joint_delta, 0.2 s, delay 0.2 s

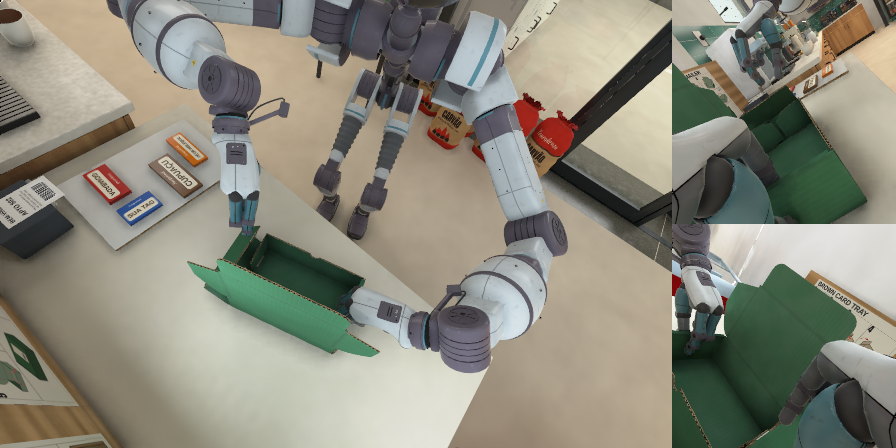R joints 135 62 -89 125 61 -54 46, 728 -145 153, 27 10 -96, 85 45 28, 15, tips 21 33 153, 23 83 155, 9 55 93. L joints 98 41 -49 86 111 -75 -57, 796 120 43, 3 -31 -95, 1 95 -31, 1, tips 21 -41 153, 25 -67 153, 8 -58 77. Torso joints 269. Base. Camera 1017 52 740, -52 -4 -85, -33 93 16

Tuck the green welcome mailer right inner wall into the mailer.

R432521524555244418783501t500500500i500501500 L487495495490500503491499t501490497i500503499m500502502 B500500500
